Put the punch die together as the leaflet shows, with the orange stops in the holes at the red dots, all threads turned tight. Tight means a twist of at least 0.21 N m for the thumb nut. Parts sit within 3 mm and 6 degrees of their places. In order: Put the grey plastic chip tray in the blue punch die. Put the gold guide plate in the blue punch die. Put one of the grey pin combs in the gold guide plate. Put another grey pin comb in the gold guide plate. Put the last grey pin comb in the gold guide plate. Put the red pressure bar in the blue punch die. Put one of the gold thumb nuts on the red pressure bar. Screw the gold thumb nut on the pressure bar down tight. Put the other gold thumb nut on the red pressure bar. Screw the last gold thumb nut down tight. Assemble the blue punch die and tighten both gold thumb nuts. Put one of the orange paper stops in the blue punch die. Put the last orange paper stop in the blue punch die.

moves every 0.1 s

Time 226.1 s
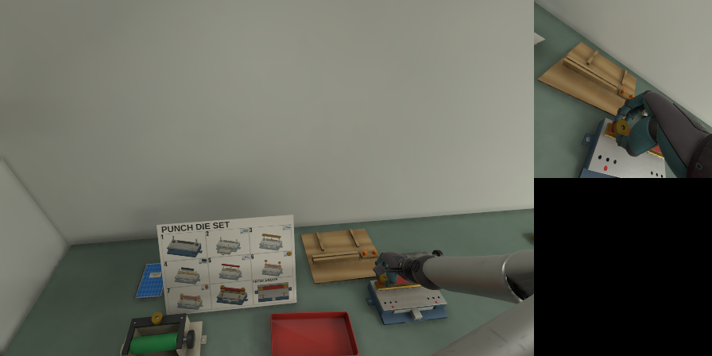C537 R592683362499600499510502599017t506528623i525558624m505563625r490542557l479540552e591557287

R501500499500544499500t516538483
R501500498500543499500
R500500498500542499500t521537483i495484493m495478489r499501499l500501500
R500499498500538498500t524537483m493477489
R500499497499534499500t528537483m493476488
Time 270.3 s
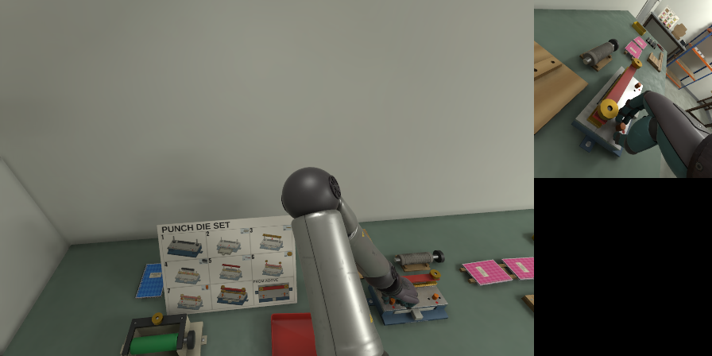C537 R597693349500600500598500518022t514528624i524563625m506566625r490542558l478541553e519571333

R501483499t501497501i499506501m500503500r500498506l501499505
R500477499t501486501i499514501m500514500r500498505l501499504
R500472499t500474500i500526500m500525500r500499504l501499504
R500464496t500466498i500534499m500533500l500500502
R501458490t500473497i500526498m500526499r500500502l500500502
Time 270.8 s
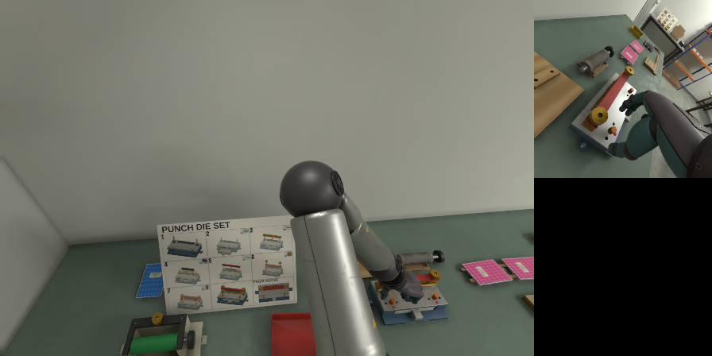C537 R597683349500600500598500518073t515504625i524592626m506591626r490541565l479539559e517563327

R503461472t500484498m500515499l500500501
R505469455
R505469458
R503465472
R501468488
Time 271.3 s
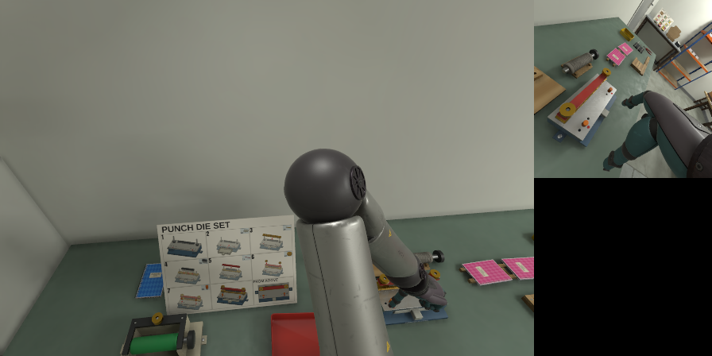C537 R599667336500600500598500518096t515488623i523602625m506606625r490540566l479539560e517548311

R500476496
R501487498
R501494499
hold
hold
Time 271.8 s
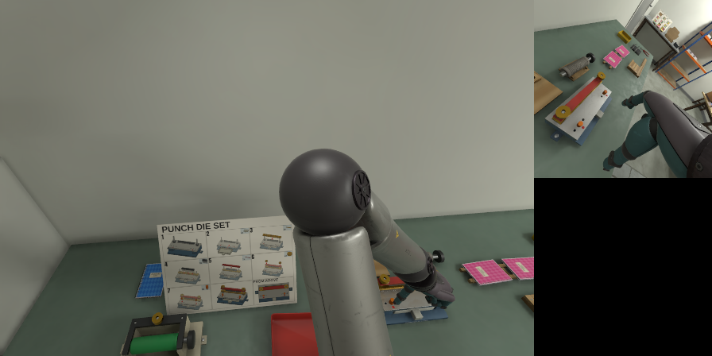C537 R599660335500600500598500518096t515488623i523602625m506606625r490540566l479539560e515544305

hold
hold
hold
hold
hold
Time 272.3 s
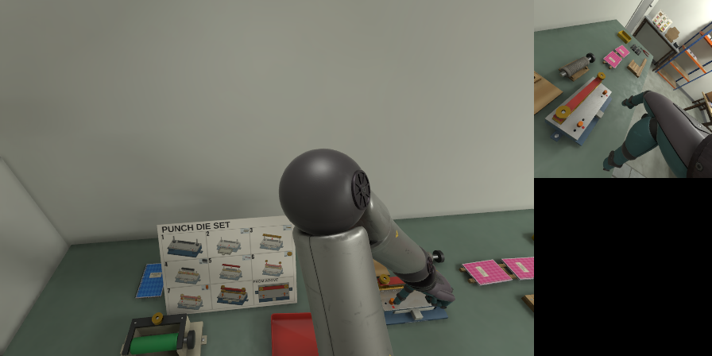C537 R599660335500600500598500518096t515488623i523602625m506606625r490540566l479539560e515545305

hold
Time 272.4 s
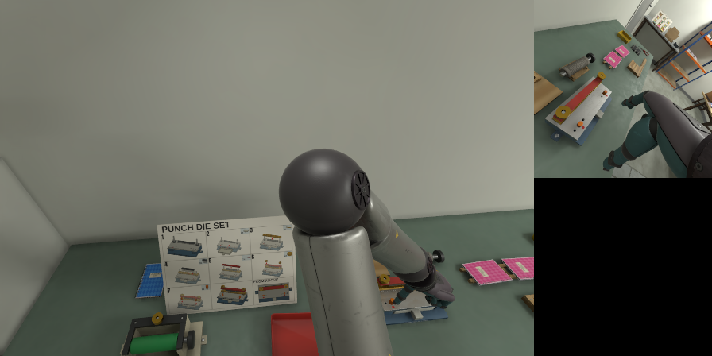C537 R599660335500600500598500518096t515488623i523602625m506606625r490540566l479539560e515545305

hold
hold
hold
hold
hold
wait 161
done
